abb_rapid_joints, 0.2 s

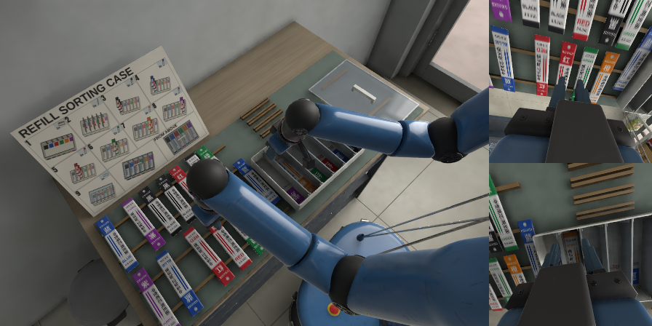R joints -33 12 92 -11 -92 40, 500 6 71, 28 -4 -96, -15 -99 0, 44. L joints 8 8 105 0 -113 -15, 473 268 107, 0 0 -100, -13 -99 0, 22. Torso joints 709. Base. Camera 246 395 830, 35 -34 -87, -76 -65 -5
T_ROB_R: MoveAbsJ [-32.9,11.6,92.3,-10.8,-91.5,40.1], vmax, fine, tool0;
T_ROB_R: g_MoveTo 44.0;
T_ROB_L: MoveAbsJ [7.6,8.4,104.8,0.1,-113.3,-14.7], vmax, fine, tool0;
T_ROB_L: g_MoveTo 21.6;
Set_torso [708.7];
Set_base [0.0,0.0,0.0];

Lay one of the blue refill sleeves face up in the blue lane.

T_ROB_R: MoveAbsJ [-32.3,11.5,96.0,-10.7,-95.0,39.0], vmax, fine, tool0;
T_ROB_L: MoveAbsJ [4.3,9.8,102.5,0.0,-112.3,-12.0], vmax, fine, tool0;
T_ROB_L: g_MoveTo 43.6;
